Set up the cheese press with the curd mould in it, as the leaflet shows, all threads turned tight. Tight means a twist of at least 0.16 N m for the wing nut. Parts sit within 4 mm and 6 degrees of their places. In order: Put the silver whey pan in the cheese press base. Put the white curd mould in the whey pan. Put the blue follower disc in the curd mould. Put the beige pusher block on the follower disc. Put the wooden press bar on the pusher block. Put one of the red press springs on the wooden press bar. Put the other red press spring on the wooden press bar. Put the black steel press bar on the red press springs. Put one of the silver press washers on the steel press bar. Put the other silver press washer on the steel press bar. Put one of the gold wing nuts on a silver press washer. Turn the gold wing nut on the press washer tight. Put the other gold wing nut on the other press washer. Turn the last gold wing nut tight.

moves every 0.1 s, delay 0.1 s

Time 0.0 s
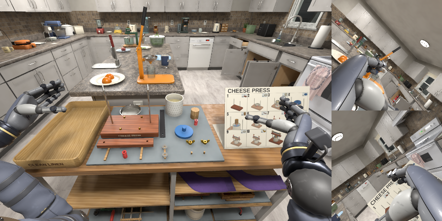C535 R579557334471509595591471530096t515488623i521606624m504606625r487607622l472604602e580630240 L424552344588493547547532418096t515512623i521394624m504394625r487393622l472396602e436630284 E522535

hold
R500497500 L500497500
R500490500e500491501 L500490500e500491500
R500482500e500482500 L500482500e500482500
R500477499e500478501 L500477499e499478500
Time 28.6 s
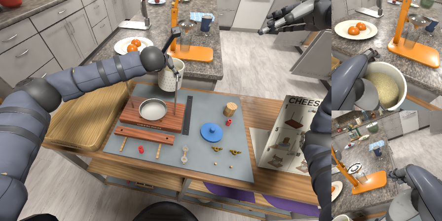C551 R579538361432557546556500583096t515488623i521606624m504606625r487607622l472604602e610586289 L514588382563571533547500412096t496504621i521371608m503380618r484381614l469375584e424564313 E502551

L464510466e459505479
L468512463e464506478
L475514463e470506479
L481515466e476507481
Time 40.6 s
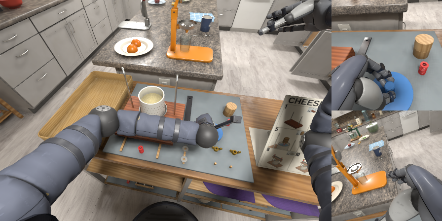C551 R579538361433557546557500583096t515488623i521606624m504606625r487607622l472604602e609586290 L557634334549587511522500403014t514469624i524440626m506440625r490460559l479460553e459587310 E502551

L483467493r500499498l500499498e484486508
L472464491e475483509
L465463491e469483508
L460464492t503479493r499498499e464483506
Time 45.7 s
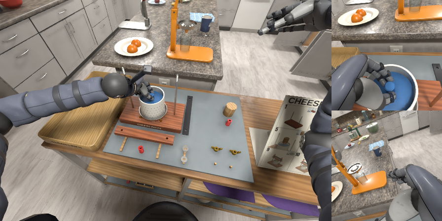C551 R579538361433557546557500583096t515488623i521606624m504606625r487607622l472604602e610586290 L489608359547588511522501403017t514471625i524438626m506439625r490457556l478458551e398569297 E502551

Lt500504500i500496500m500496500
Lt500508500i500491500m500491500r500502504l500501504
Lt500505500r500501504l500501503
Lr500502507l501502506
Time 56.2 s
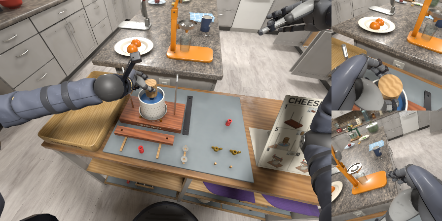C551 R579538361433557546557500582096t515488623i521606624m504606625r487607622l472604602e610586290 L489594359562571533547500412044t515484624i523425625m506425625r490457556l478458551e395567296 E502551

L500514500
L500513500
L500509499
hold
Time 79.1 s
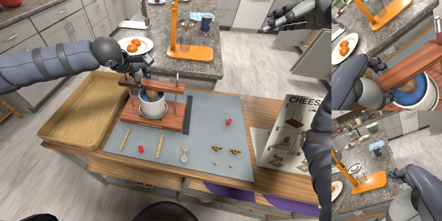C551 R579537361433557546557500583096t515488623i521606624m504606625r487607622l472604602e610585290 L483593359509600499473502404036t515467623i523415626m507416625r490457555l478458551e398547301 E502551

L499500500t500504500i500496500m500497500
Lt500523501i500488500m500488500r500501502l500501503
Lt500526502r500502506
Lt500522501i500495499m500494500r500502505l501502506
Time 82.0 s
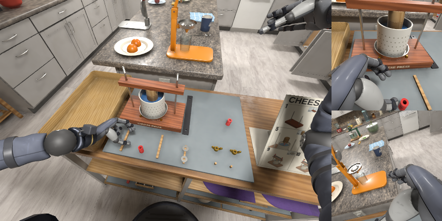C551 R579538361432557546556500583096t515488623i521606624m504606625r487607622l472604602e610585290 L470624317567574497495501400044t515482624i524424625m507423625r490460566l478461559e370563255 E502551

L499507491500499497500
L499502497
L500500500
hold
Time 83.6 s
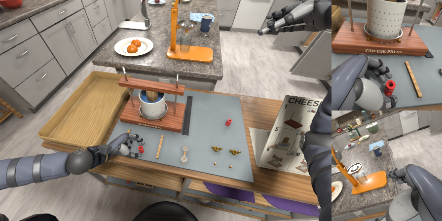C551 R579538361433557546557500582096t515488623i521606624m504606625r487607622l472604602e610586290 L479639312571571498496500400033t515478624i524429625m507429625r490460566l479461559e375576259 E502551

hold
Lt500496501i500505500m500505500
hold
Lt500495500i500506500m500506500
Lt500494500i500506500m500506500
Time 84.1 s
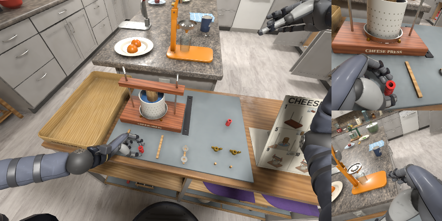C551 R579538361433557546557500582096t515488623i521606624m504606625r487607622l472604602e610586290 L479639312571571498497500400026t515474625i524433626m507433626r490460566l479461559e375576259 E502551

Lt500494500i500506500m500506500
Li500506500m500506500
Lt500494500i500506500m500506500
Lt500496499i500502499m500502499
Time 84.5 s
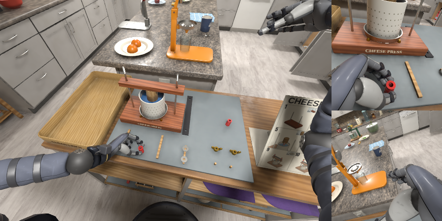C551 R579538361433557546557500583096t515488623i521606624m504606625r487607622l472604602e610586290 L479639312571571498497500400015t515470625i524439626m507439626r490460566l479461559e375576259 E502551

Lt501491497i499502498m499502498r500500498l500500499
Lt501486495i499504498m499504497r500500497l500500497
Ll501500497
Lt501489497i499506499m500507498r500500497
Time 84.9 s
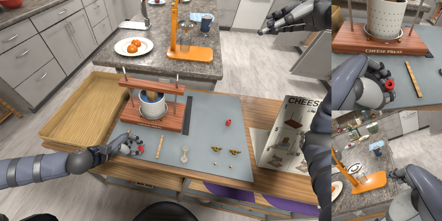C551 R579538361433557546557500583096t515488623i521606624m504606625r487607622l472604602e610586290 L479639312571571498497500400013t515467624i524440625m506439625r490460564l479461558e375576259 E502551

Li499506498m500507497r500500497l501499498
Ll500500498
Lt500490497r500500497l500500498
L500498500t500489497l500500498
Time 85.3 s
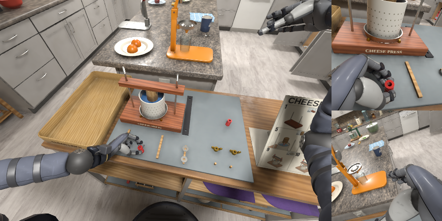C551 R579538361433557546557500583096t515488623i521606624m504606625r487607622l472604602e610586290 L479639312571571498497500400012t515467624i524441625m506440625r490460561l479460555e375576259 E502551

L500491500r500499497l500499498
L499481501
L497470507500499500500
L494462513m500506498r499499498l500499498
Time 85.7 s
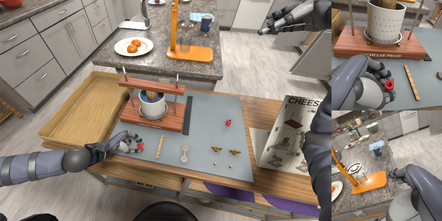C551 R579538361433557546557500582096t515488623i521606624m504606625r487607622l472604602e610586290 L478633312571571498497500400012t515468624i524441625m506440625r491459558l479459553e374574259 E502551

L492457518500498500500
L491455522500497500500
L491455524500497500500
L491456525500497500500
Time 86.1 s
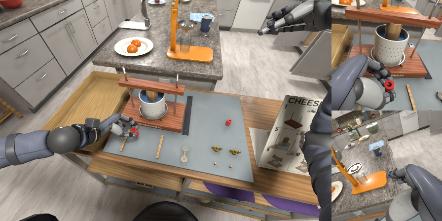C551 R579538361433557546557500582096t515488623i521606624m504606625r487607622l472604602e610586290 L475614321571571500500500400012t515468624i524441625m506440625r490458556l478459551e372564259 E502551

L491457527500497500500
L491458529500496500500
L492459530500496499500
L492459530500496499500e503487512
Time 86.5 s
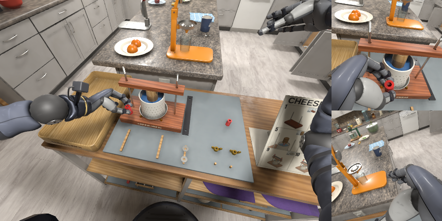C551 R579538361433557546557500582096t515488623i521606624m504606625r487607622l472604602e610586290 L471595333570571504506500400012t515468624i524441625m506440625r490458556l478459551e371558261 E502551

L492460532500495500500e504487515
L493461533500495500500e506491518
L493462534500495500500
L493464535500494500500
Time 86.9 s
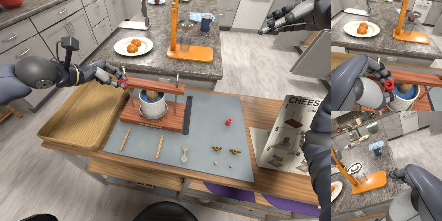C551 R578538361433557546557500582096t515488623i521606624m504606625r487607622l472604602e610585290 L467577348570571509513500401012t515468624i524441625m506440625r490458556l478459551e373552267 E502551

L494469535500494500500
L494477533500495500500
L496492525501496500500
L498505516501497500500
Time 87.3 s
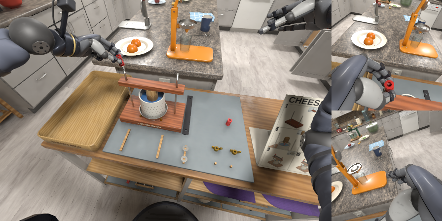C551 R578538361433557546557500582096t515488623i521606624m504606625r487607622l472604602e610585290 L464565363569571514520500402012t515468624i524441625m506440625r490458556l478459551e378549277 E502551

L499507507
L499502501
hold
hold
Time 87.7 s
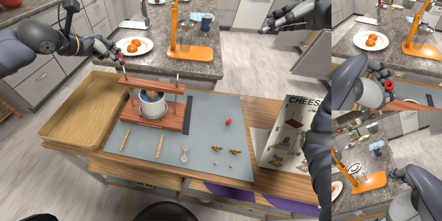C551 R579538361433557546557500582096t515488623i521606624m504606625r487607622l472604602e610585290 L464567366569571516522501402012t515468624i524441625m506440625r490458556l478459551e379550279 E502551

L501500500500500503500
L501501500499500506500
L501501500499500507500
L502500500500500507500
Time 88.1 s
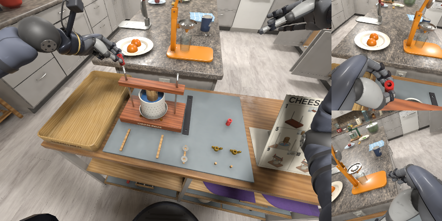C551 R579538361433557546557500582096t515488623i521606624m504606625r487607622l472604602e610585290 L464568366565575515522501402012t515468624i524441625m506440625r490458556l478459551e380549280 E502551

L502500500500500507500
L501501499499500506500
L500503500500500504500
L501505500t499489497i499504499m500507497r500499500
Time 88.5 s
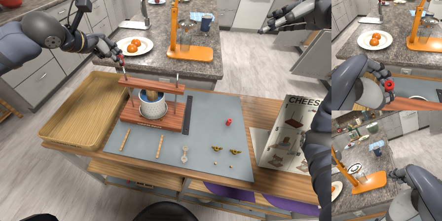C551 R579538361433557546557500582096t515488623i521606624m504606625r487607622l472604602e610585290 L464568366557581515522502402012t515468624i524441625m506440625r490458556l478459551e381548282 E502551

L501505500
L500504499
L500504499
L500504500
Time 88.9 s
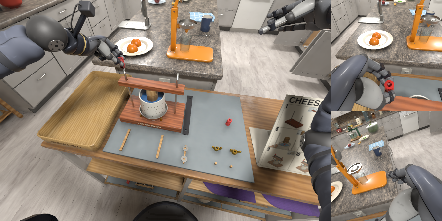C551 R579538361433557546557500583096t515488623i521606624m504606625r487607622l472604602e610585290 L464570366557581515522503402012t514468624i524441625m507440625r490458556l478459551e382549283 E502551

L500504500
L500503500
hold
hold
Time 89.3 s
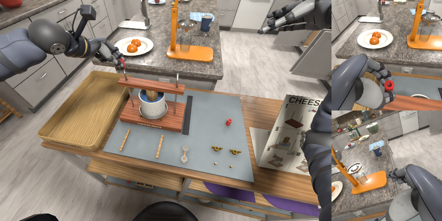C551 R579538361433557546557500583096t515488623i521606624m504606625r487607622l472604602e610585290 L464572366557581515522503402012t514468624i524441625m507440625r490457556l478459551e381549282 E502551

hold
L500506500
L500513500499500500500
L500517500
L500519500
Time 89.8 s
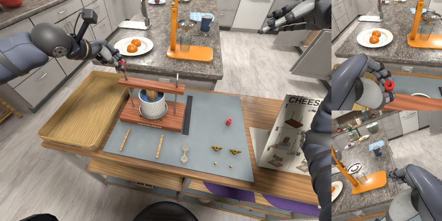C551 R579538361433557546557500583096t515488623i521606624m504606625r487607622l472604602e610585290 L464575366557581515522502402012t514468624i524441625m507440625r490457556l478459551e381550282 E502551

L500520500500500499500
L500518500e499504498
L500514500t501489497m499507497e500502499
L500510500e499501499
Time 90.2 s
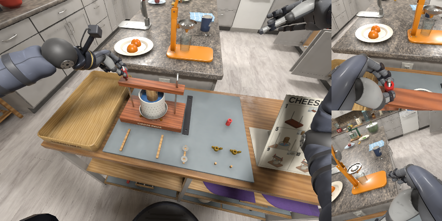C551 R579538361433557546557500583096t515488623i521606624m504606625r487607622l472604602e610586290 L465583366558581514522502402012t514468624i524441625m507440625r490457556l478459551e381553282 E502551

L500506500
hold
hold
hold
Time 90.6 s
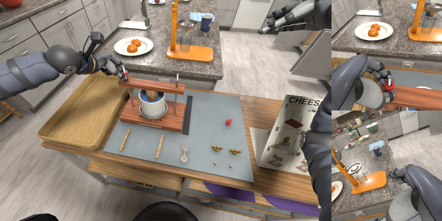C551 R579538361433557546557500582096t515488623i521606624m504606625r487607622l472604602e610585290 L465586366558581514522502402012t515468624i523441625m506440625r490457556l478459551e381553282 E502551

Lt501491498i500503500m500505498
Lt500497499i500501500m500502499
Lt500501500i500499500m500499500
Lt500502500i500498499m500498500
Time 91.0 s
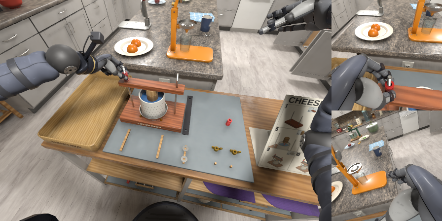C551 R579538361433557546557500583096t515488623i521606624m504606625r487607622l472604602e610585290 L464586366557581514522502402013t515468625i524441626m506439625r490457556l478459551e381554282 E502551

Lt500503500i500496500m500497500
Lt500504500i500495500m500496500
Lt500507500i500492500m500492500r500501502l500500503
Li500493500r500502506l500501503
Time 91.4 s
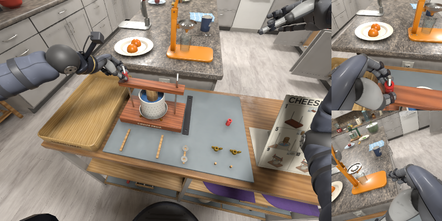C551 R579538361433557546557500583096t515488623i521606624m504606625r487607622l472604602e610586290 L464586366557581514522502402021t515472625i524436625m506435625r490457556l478459551e381554282 E502551

Lr500500505l501502506
Lr500501503l500501504
Lr500500502l500500503
Lr500500502l500500502
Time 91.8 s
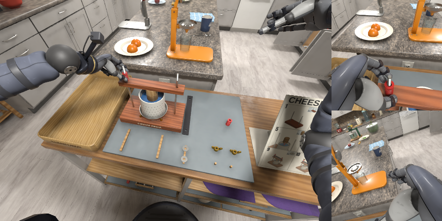C551 R579538361433557546557500583096t515488623i521606624m504606625r487607622l472604602e610585290 L464586366557581514522502402032t515477625i524430625m506429625r490459562l478460557e381554282 E502551

Lr500500502
Lr500500502
Lr500500502l501500501
L500498499t500503500i500496500m500496500r500500502
L500491499t500506500i500494500m500494500
L501481500r500501501l500501501
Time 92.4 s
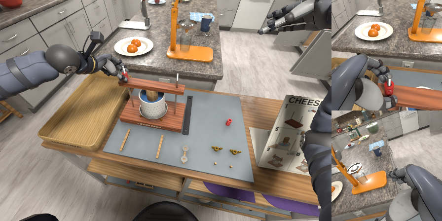C551 R579538361433557546557500583096t515488623i521606624m504606625r487607622l472604602e610585290 L465585366557581514522502402035t515478625i524428625m506428626r490459565l479460559e381553282 E502551

L508473502499501500500
L517469505
L531474507500502499500
L543481509500502498500
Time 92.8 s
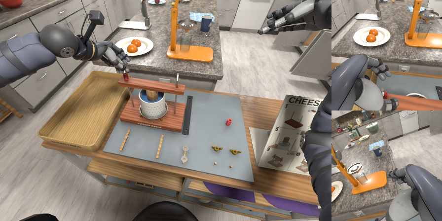C551 R579538361433557546557500582096t515488623i521606624m504606625r487607622l472604602e610585290 L470574367558580513521501402044t514483625i524424625m506424626r490460566l479461560e383550285 E502551

L549487509500502498500e530493532
L550491507500502499500e533492531
L550494504500502499500e533495528
L550497502501502498500e535498526
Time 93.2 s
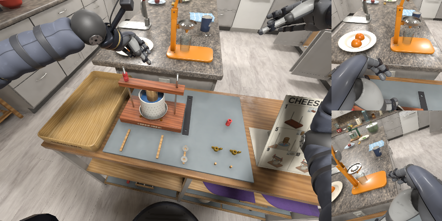C551 R579538361433557546557500582096t515488623i521606624m504606625r487607622l472604602e610586290 L491569370560579511517500401044t515483625i524424625m506424626r490460566l479461560e396547299 E502551

L550501500501502498500e535499523
L550503498500502498500
L550505496500503498500
L549508493
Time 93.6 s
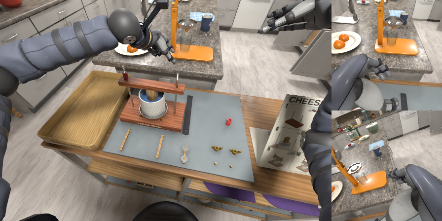C551 R578537361433557546557500582096t515488623i521606624m504606625r487607622l472604602e610585290 L514568370563578509514500401044t515483625i524424625m506424626r490460566l479461560e411546309 E502551

L548513491500502499500e535504514
L547515489500503498500e534507512
L545518487501503498500e534510509
L542522485501502498500e531513507
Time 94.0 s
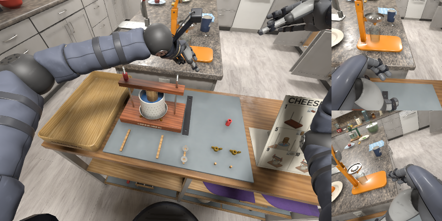C551 R579538361433557546557500582096t515488623i521606624m504606625r487607622l472604602e610586290 L535575366564576506510500400044t515483625i524424625m506424626r490460566l479461560e427549316 E502551

L540526484500502498500
L537529483500503498500
L533532482500503498500
L530535481500503499500e523523499
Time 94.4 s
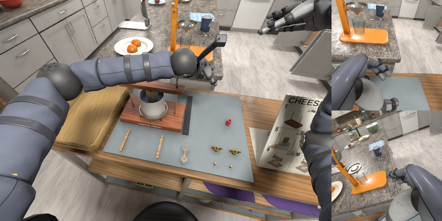C551 R578538361433557546557500582096t515488623i521606624m504606625r487607622l472604602e610586290 L552587359567575504505500400044t515483625i524424625m506424626r490460566l479461560e440557318 E502551

L527539482500502499500e521524497
L524542483500502498500e519525496
L520544485500503498500e515528494
L516545487500503498500e512530492
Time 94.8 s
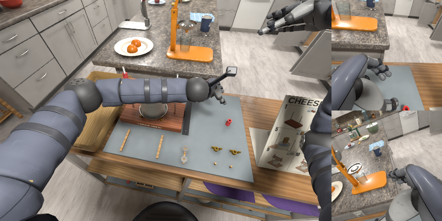C551 R579538361433557546557500582096t515488623i521606624m504606625r487607622l472604602e609586290 L564605351568573501502500400044t515483625i524424625m506424626r490460566l479461560e450567317 E502551

L513544490500503498500e512528491
L511542492500503498500e509527490
L507535495e507522491
L505526497500501499500e505516493
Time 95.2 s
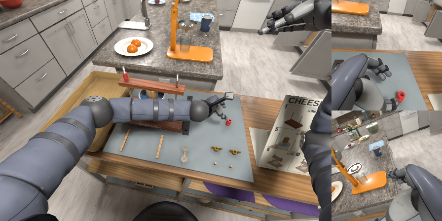C551 R579538361433557546557500582096t515488623i521606624m504606625r487607622l472604602e610586290 L570624347570571498497500400044t515483625i524424625m506424626r490460566l479461560e455580313 E502551

L502513499
L500504500
hold
hold
L505504500t500495500i500504500m500505500
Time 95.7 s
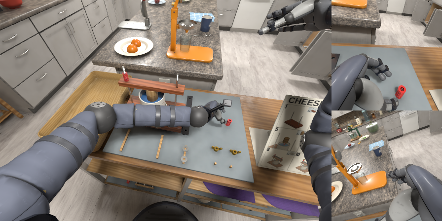C551 R579538361433557546557500582096t515488623i521606624m504606625r487607622l472604602e610586290 L571629346571571497496500400044t515483625i524424625m506424626r490460566l479461560e457584311 E502551

L510509500t501494500i500502500m500502500l500500499
L513513499t501490499i499504500m500504499r500500498l500499498e514512492
L514514500t500498500i500501500r500499500l501500500e515517489
L513513500t500495499i500503499m500504499r500500499l501500500
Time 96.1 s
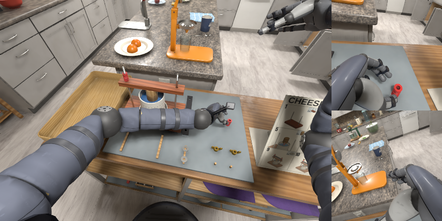C551 R578538361433557546557500582096t515488623i521606624m504606625r487607622l472604602e610586290 L575633346571571497496499400033t515475624i523427625m506427625r490460565l478461559e461587309 E502551

L511511500t500503500i500501500m500501500r500500501l500500501
L509509500m500500501
L506506499
L503503499
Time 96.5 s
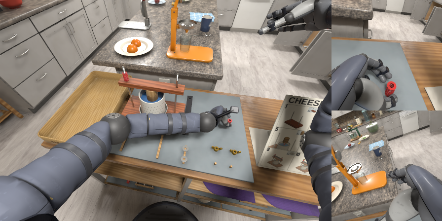C551 R578538361433557546557500582096t515488623i521606624m504606625r487607622l472604602e610586290 L580638346570571497496500400033t515477624i523429625m506429625r490460566l478461560e467591306 E502551

hold
L500500500
hold
Lt500497500i500504500m500505500
Lt500496500i500505500m500506500
Li500505500m500506500
